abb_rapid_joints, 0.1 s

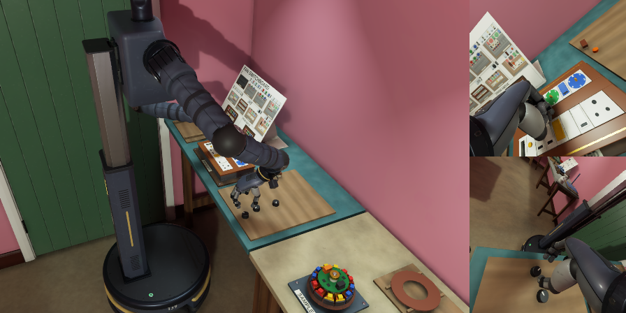R joints 32 70 -72 92 97 -80 -139, 274 -403 871, 0 0 -100, -89 46 0, 36, tips 15 21 124, 23 72 126, 6 72 125, -10 40 66, -21 39 60. L joints -5 1 -53 102 -34 -75 56, 348 -43 861, 2 -1 -100, -100 -2 -2, 0, tips 21 -44 81, 18 -44 123, 6 -44 75, -10 -40 66, -22 -39 60. Torso joints 860. Base. Camera -243 -1384 1853, 35 74 -57, 91 -41 3
T_ROB_R: MoveAbsJ [32.0,70.0,-72.1,91.8,96.7,-79.9,-138.7], vmax, fine, tool0;
T_ROB_R: g_MoveTo 36.4;
T_ROB_R: Set_thumb [14.9,20.9,124.1];
T_ROB_R: Set_index [23.4,72.1,125.5];
T_ROB_R: Set_middle [6.4,72.3,125.3];
T_ROB_R: Set_ring [-9.7,40.4,65.8];
T_ROB_R: Set_little [-21.1,39.0,59.6];
T_ROB_L: MoveAbsJ [-5.1,1.5,-53.0,102.2,-33.8,-74.9,55.8], vmax, fine, tool0;
T_ROB_L: g_MoveTo 0.0;
T_ROB_L: Set_thumb [21.1,-43.9,80.5];
T_ROB_L: Set_index [17.9,-43.6,123.0];
T_ROB_L: Set_middle [5.9,-43.6,74.7];
T_ROB_L: Set_ring [-9.9,-40.0,66.1];
T_ROB_L: Set_little [-22.4,-38.9,59.9];
Set_torso [860.2];
Set_base [0.0,0.0,0.0];

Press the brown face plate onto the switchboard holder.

T_ROB_R: MoveAbsJ [31.9,69.0,-72.1,90.4,96.6,-79.9,-139.3], vmax, fine, tool0;
T_ROB_R: Set_thumb [15.0,20.9,124.1];
T_ROB_R: Set_index [23.4,72.0,125.6];
T_ROB_R: Set_middle [6.2,73.1,125.4];
T_ROB_R: Set_ring [-9.8,40.5,65.9];
T_ROB_R: Set_little [-20.9,39.0,59.7];
T_ROB_L: MoveAbsJ [-5.2,1.2,-53.1,101.2,-33.5,-75.2,55.7], vmax, fine, tool0;
T_ROB_L: Set_thumb [21.9,-45.2,80.8];
T_ROB_L: Set_index [16.9,-49.6,125.1];
T_ROB_L: Set_middle [5.9,-43.3,74.6];
T_ROB_L: Set_ring [-10.1,-40.0,65.7];
T_ROB_L: Set_little [-22.4,-39.0,59.6];
Set_torso [859.1];
Set_base [-0.1,0.0,0.0];
